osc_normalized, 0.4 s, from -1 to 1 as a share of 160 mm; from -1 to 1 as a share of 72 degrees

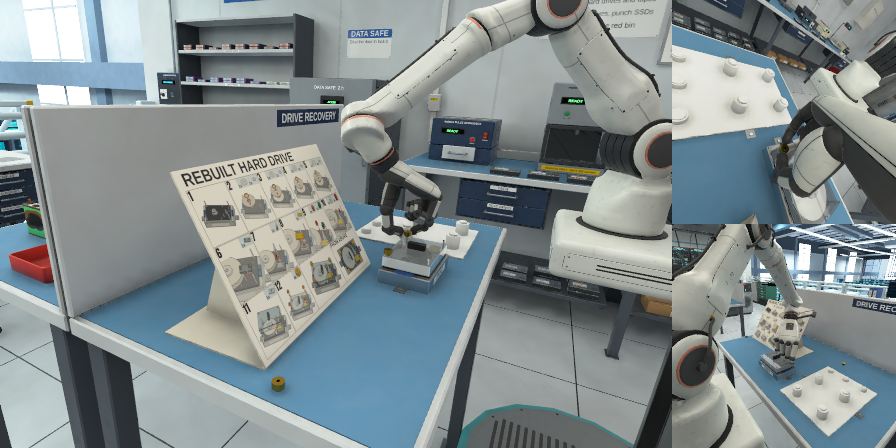R 487 181 55, -2 -1 -100, -69 -73 2, 9, tips 24 45 154, 27 86 156, 9 64 89, -14 60 80, -31 59 73. Base. Camera 218 1053 369, 45 -84 -31, -88 -48 4

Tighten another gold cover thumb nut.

[-0.001, -0.012, 0.005, 0.004, 0.000, 0.599, 0.88, 0.000, 0.000, 0.000, -0.006, 0.011, 0.001, 0.000, -0.007, 0.079, 0.003, -0.012, 0.052, 0.000, -0.011, 0.041, 0.000, 0.000, 0.000]
